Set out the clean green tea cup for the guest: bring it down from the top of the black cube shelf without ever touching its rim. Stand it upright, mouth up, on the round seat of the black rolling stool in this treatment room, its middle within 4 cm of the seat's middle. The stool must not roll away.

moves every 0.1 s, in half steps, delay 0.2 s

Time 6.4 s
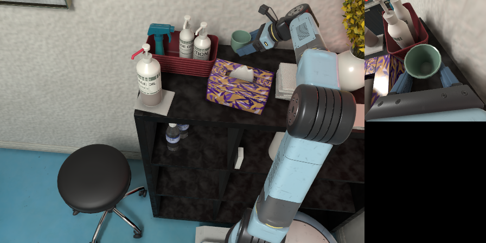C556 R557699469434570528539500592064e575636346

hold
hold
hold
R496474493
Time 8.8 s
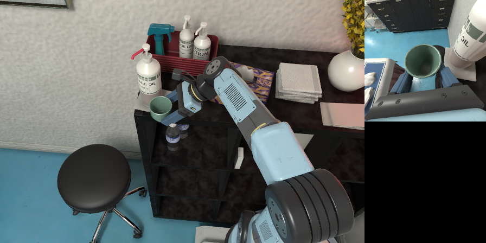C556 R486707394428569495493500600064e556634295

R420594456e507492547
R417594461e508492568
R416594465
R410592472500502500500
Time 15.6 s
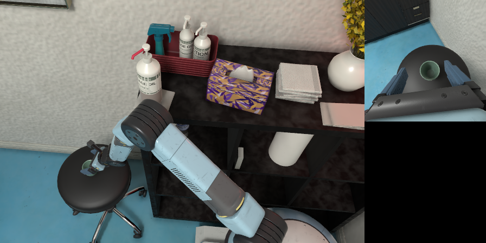C556 R397827414431569521529500596094e478688374

R503482480e502486484
Re501496494
hold
hold
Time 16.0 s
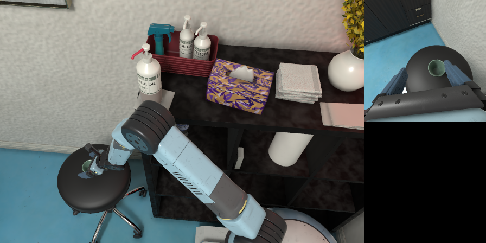C556 R398821408431569521529500596094e480681367

hold
hold
hold
hold
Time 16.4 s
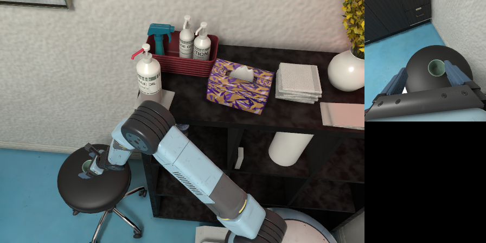C556 R398821408431569521529500596094e480681367

hold
hold
hold
hold
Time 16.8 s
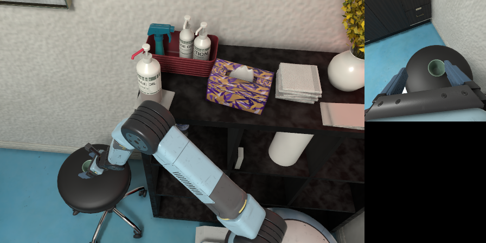C556 R398821408431569521529500596094e480681367

done
